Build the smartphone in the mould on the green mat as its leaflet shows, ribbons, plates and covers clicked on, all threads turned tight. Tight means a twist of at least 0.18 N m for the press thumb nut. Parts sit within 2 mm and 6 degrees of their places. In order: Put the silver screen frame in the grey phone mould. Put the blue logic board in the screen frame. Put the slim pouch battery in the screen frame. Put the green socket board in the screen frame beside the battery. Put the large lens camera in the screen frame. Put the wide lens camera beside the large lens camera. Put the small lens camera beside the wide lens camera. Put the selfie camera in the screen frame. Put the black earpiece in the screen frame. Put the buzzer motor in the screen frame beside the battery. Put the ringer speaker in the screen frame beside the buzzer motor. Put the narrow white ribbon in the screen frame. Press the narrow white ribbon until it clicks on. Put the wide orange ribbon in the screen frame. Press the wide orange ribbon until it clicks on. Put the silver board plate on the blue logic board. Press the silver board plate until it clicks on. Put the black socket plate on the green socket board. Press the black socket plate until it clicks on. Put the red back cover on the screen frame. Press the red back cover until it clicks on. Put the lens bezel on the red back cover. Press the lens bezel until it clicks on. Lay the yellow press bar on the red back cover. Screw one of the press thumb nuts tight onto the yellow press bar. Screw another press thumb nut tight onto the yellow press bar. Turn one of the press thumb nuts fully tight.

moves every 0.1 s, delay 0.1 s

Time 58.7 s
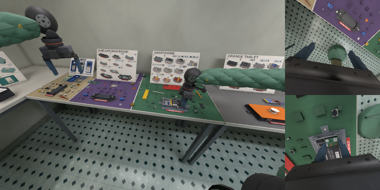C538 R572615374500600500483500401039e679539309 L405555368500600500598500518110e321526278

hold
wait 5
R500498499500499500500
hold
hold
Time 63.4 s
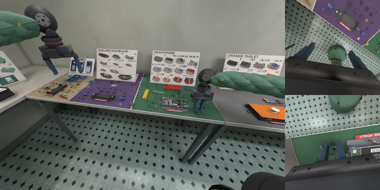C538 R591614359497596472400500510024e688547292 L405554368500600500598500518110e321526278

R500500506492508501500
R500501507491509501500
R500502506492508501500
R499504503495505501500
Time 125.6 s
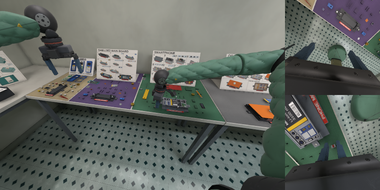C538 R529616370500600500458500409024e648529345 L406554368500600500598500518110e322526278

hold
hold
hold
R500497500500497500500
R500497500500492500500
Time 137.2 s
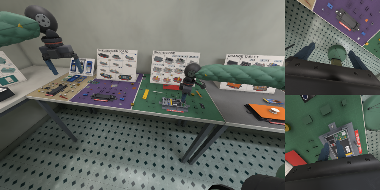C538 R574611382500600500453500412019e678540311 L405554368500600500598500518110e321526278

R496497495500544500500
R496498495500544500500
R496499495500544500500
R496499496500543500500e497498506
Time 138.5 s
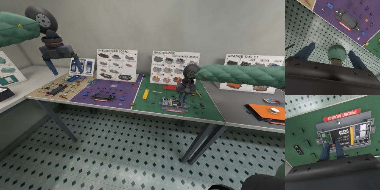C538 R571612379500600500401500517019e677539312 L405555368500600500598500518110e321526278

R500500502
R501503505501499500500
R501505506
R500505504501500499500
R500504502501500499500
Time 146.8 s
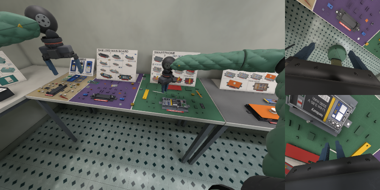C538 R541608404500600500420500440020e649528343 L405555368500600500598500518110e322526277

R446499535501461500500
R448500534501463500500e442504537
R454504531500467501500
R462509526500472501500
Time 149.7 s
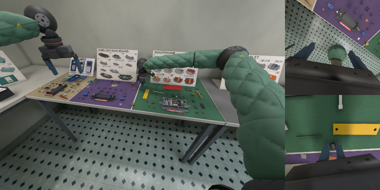C538 R502619428500600500499500400020e611535368 L406555367500600500598500518110e322526277

R501502499
R501501499
hold
R501499499500500500497
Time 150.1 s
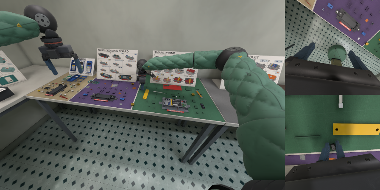C538 R502620428500600500499500400020e611536368 L406555367500600500598500518110e322526277

hold
hold
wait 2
R501499500500500501497
hold
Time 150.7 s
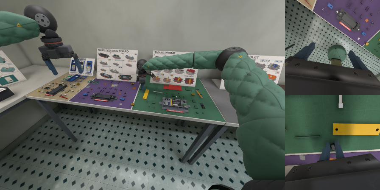C538 R502620428500600500499500400017e611536368 L406555367500600500598500518110e322526277

R501499499500500500497
R501498499
R501498499500500500497
hold
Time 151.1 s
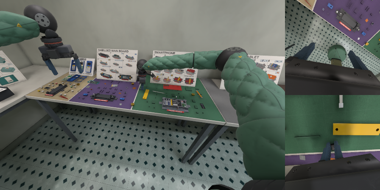C538 R502620428500600500499500400012e611536368 L406555367500600500598500518110e322526277

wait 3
R501495499
R501490499
R503482498500501500500e497493500
R506476496500503500500
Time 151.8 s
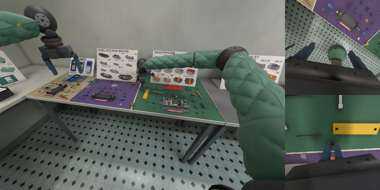C538 R502618428500600500499500400012e611535368 L406555367500600500598500518110e322526277

R513473492500508500500
R522475486500513500500
R534480479500521500500
R543487472500528500500
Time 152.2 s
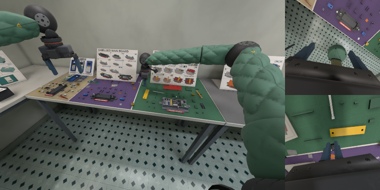C538 R509608424500600500484500401012e617530364 L406555367500600500598500518110e322526277

R551494467500533500500e545497474
R555497465500535500500e547498470
R557499464499537500500e549501466
R556499464499537500500e546505465
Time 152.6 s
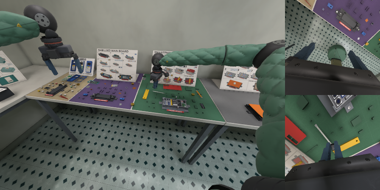C538 R534605408500600501433500425012e643527348 L406554368500600500598500518110e322526277

R556500464499536500500e547508461
R557500463499537500500e546512458
R557500463499537500500e544513455
R555500464500536500500
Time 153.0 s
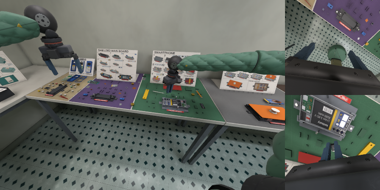C538 R557606393499600500404499471012e665531328 L405554368500600500598500518110e322526277

R549504468500532499500
R541509473499527499500
R530511480499520500500
R520512486499514500500
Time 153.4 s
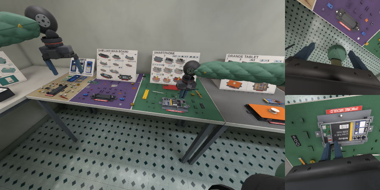C538 R575609382499600500401499511012e678539310 L405554368500600500598500518110e321526278

R510511492500507499500
R504508497500502499500
R500503499
hold
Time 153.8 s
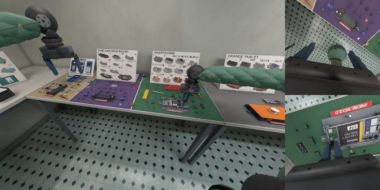C538 R578614380500600500402500517012e680542307 L405555368500600500598500518110e321526278

hold
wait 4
R498499499
hold
hold
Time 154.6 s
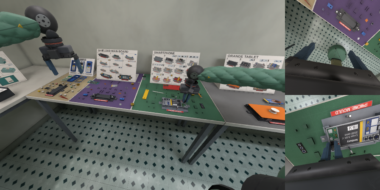C538 R578614380500600500401500517012e680541308 L405555368500600500598500518110e321526278

hold
R499500497
R499503497
R499503498
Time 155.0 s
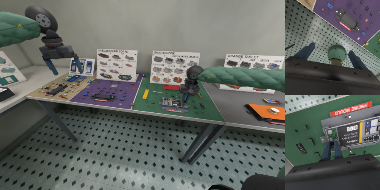C538 R577615380500600500401500517012e680542308 L405555368500600500598500518110e321526278

R500501498
hold
R500499499
hold
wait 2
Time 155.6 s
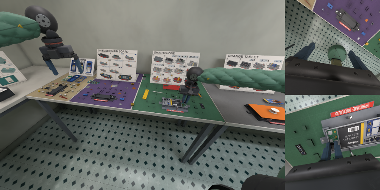C538 R577615379500600500401500517012e680542307 L405555368500600500598500518110e321526278

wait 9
R499498499500501500513
hold
hold
hold
hold
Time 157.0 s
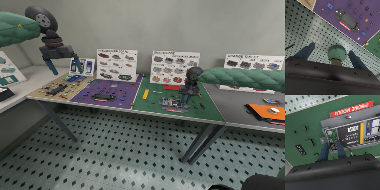C538 R577615379500600500402500518025e680542308 L405555368500600500598500518110e321526278

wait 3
R500495500500499500500
R498491501501498500500e497493505
R493487505501493500500
R487485510501486500492
R478485519502476500500
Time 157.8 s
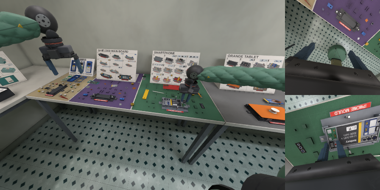C538 R576612381500600501401500510025e678539310 L405554368500600500598500518110e321526278

R471488526503467500500
R463492533504457500500e468484543
R458496538504452501500e465486545
R456497540504450502500e462490545
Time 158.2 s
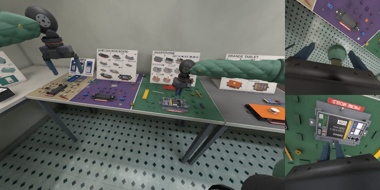C538 R562608394498600505410500457017e667533326 L405554368500600500598500518110e321526278

R457499538503450503500e463496542
R462503534503455503500e464501538
R467507529502462504500e469505532
R476511522501471503500
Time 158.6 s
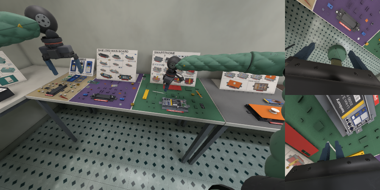C538 R545609410491600504458500409017e653532340 L405555368500600500598500518110e322526277

R484511515501480502500
R492510507501490501500
R497508502501496501500
hold
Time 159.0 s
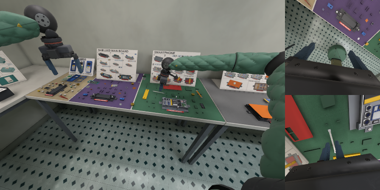C538 R539614415488599502483500401017e649534345 L406554368500600500598500518110e322526277

R501500499
hold
hold
hold
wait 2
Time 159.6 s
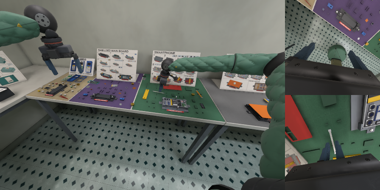C538 R539615416487599502483500401017e649535345 L406554368500600500598500518110e322526277

R502498499
hold
hold
R500499499
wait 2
R497500499
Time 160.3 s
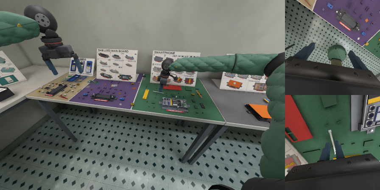C538 R539615416487599502483500401017e649535345 L406554368500600500598500518110e322526277

R494502500
R493503500500501499500
R495504500
R497507499
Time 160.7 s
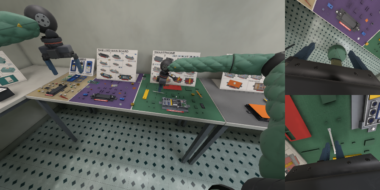C538 R537616416488599502482500402017e647535347 L406554368500600500598500518110e322526277

R499509499
R500507499
R500503499
R500500499
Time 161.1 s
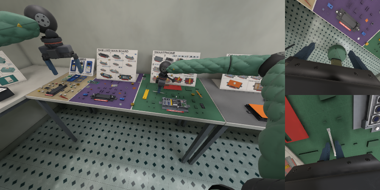C538 R536620416488599502482500402017e646537347 L406554368500600500598500518110e322526277

hold
hold
R501499499500500500497
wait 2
R500498499
hold
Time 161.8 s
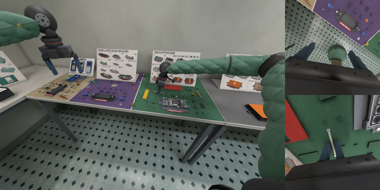C538 R536620416488599502482500402017e647537347 L406554368500600500598500518110e322526277

hold
R500499499500500500497
hold
R500498499500500500497
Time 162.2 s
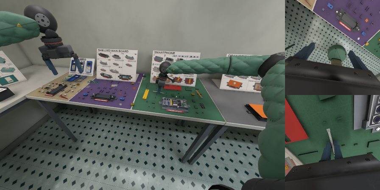C538 R536620416488599502482500402011e646537347 L406554368500600500598500518110e322526277

hold
R500498499500500500497
hold
hold
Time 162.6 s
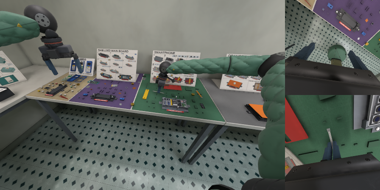C538 R536620416489599502482500402005e646537347 L406554368500600500598500518110e322526277

hold
hold
R501499499500500500507
hold
hold
R500499499
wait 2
R500495499
R501491498e497496502
R504486492
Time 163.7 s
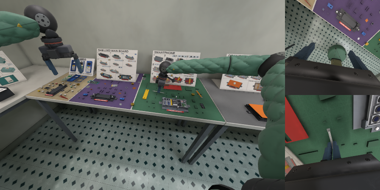C538 R536619416489599502482500402005e647536347 L406555368500600500598500518110e322526277

R508483485500500499500
R515483474500500498500
R521485463499500497500
R527490453499500497500e524499476
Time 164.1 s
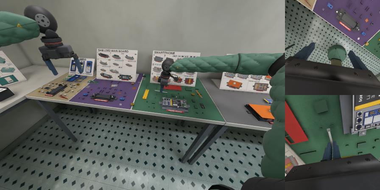C538 R542612405491600502482500402005e654534340 L406555368500600500598500518110e322526277

R531495446499500496500e528501471
R532500443499500495500e529505469
R529502448498500495500e524508473
R524504456498500496500e521508476
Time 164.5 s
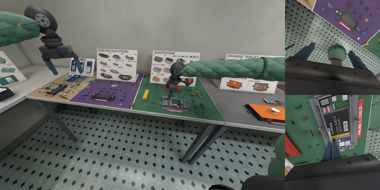C538 R555612383497600501482501402005e667535325 L405554368500600500598500518110e321526278

R518504467499500497500e514507483
R511505479e508506491
R505504490e501503499
R502502495
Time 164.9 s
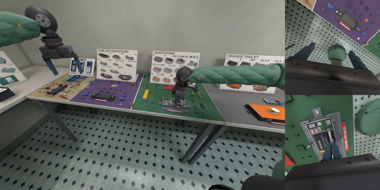C538 R560614373500600500482500402005e672538319 L405555368500600500598500518110e321526278

hold
hold
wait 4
R499499499
hold
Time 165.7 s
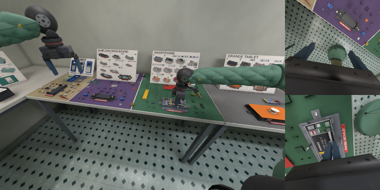C538 R561615373500600500482500402005e673538319 L405555368500600500598500518110e322526278

R499498499
hold
hold
R500500499499499497500
R500501499499499495500
